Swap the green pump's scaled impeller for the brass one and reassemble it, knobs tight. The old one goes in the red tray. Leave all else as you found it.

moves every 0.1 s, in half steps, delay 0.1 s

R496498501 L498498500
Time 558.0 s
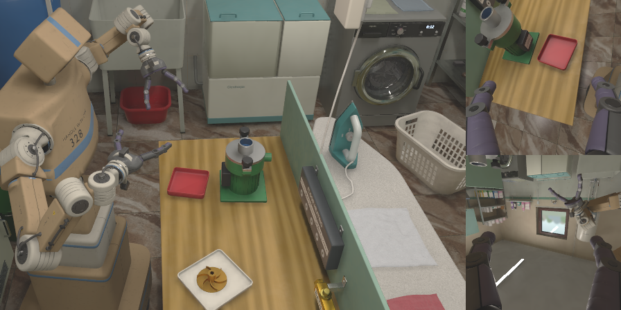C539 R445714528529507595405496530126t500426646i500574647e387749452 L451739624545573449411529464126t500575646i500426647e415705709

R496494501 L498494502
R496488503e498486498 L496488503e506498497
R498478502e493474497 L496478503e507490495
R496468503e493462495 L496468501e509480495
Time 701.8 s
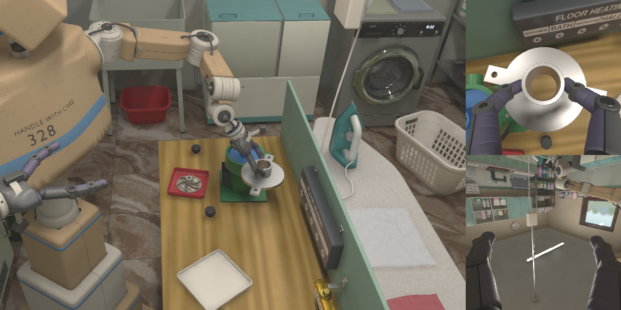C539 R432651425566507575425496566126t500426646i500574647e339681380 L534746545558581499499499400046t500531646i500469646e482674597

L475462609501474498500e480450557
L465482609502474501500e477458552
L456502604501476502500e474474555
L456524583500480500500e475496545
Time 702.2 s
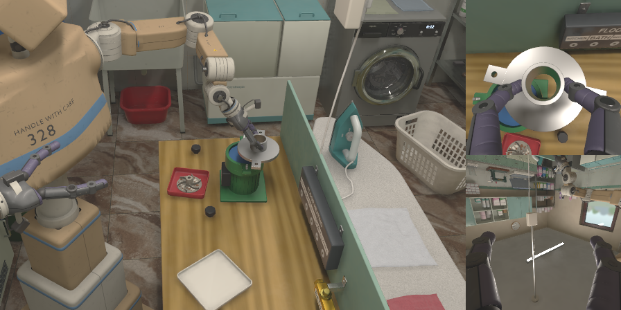C539 R432651426566507575425496566126t500426646i500574647e339681380 L530739567558581509516500401046t500531646i500469646e478664609

L462536560500484500500
L474538534502490501500
L485530517502494501500
L493516504500496500500
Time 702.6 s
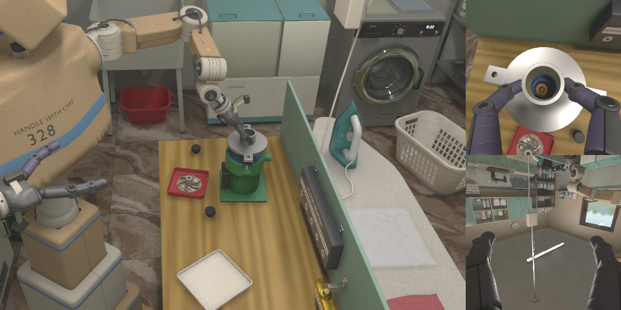C539 R432651426566507575425496566126t500426646i500574647e340681380 L522746581556581516528500404046t500531646i500469646e473665617

hold
hold
hold
hold
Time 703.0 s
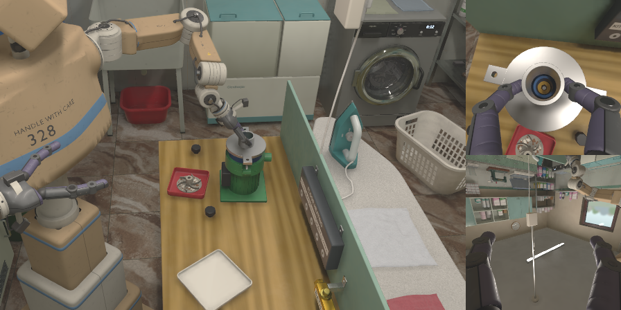C539 R432651426566507575425496566126t500426646i500574647e340681380 L522749581556581517529500404046t500531646i500469646e473666616

hold
L498498501
L498502499
L498504501
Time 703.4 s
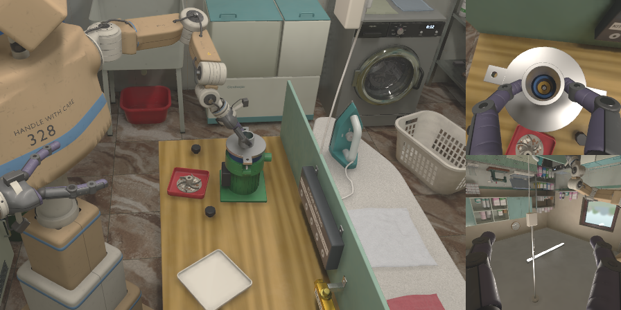C539 R432651426566507575425496566126t500426646i500574647e340681380 L522749581556581517529500404046t500531646i500469646e473666616

L496506501
L496506501
L496506499
L498506499
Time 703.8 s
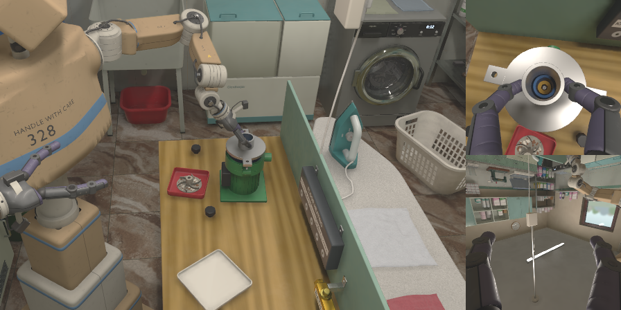C539 R432651426566507575425496566126t500426646i500574647e340681380 L522751581556581517530500404046t500531646i500469646e473667616

L498506499
L496506501
L496506501
L498506501
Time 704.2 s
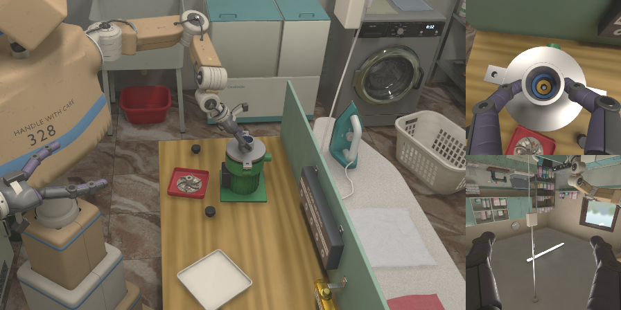C539 R432651426566507575425496566126t500426646i500574647e340681380 L522753581556581517529500404046t500531646i500469646e473668616

L498504501
L496504499
L496506499
hold
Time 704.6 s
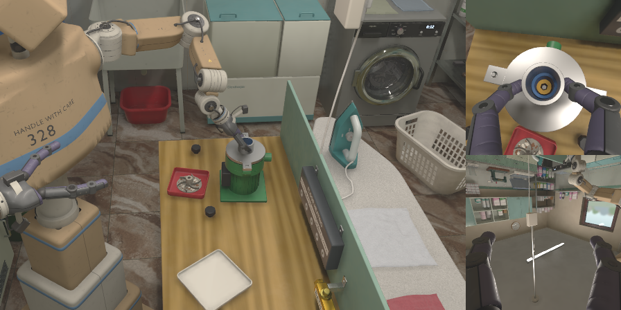C539 R432651426566507575425496566126t500426646i500574647e340681380 L522756581556581517529500404046t500531646i500469646e474669616

hold
L498496501
hold
L498496501
hold
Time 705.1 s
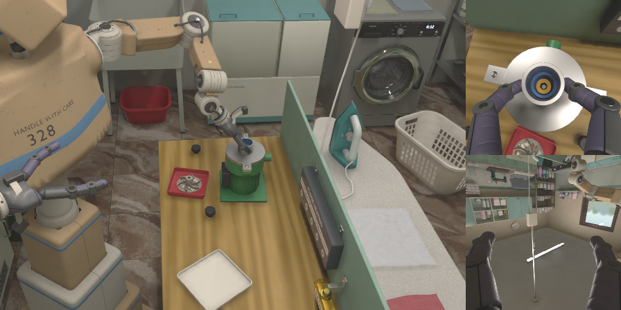C539 R432651426566507575425496566126t500426646i500574647e340681380 L522756581556581517529500404046t500531645i500469646e474669615

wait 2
Lt500486497i500522494
Lt500501500i500501500
Lt500502500i500498500
Lt500504500i500496500
Lt500507500i500492500
Lt500508500
Lt500505500i500495500
